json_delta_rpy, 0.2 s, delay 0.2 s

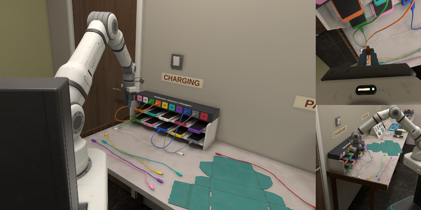R 610 -258 169, -1 0 -100, -93 -38 1, 11. Base. Camera -480 -135 537, 91 -26 -31, -25 -97 7

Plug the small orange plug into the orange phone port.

{"arm": {"position": {"x": 9.7, "y": -14.8, "z": -24.0}, "rotation": {"roll": 0.1, "pitch": -0.3, "yaw": 3.6}, "grip": 0.00}}
